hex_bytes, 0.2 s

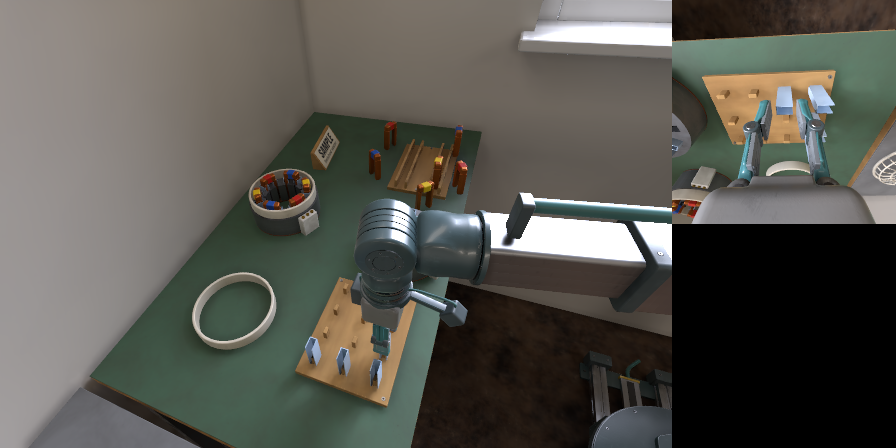R 32 540 284, 0 100 0, -38 0 -93, 32. Base. Camera 620, -6 70 71, 100 9 0

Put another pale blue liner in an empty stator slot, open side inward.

801800805800800800ABE800800800
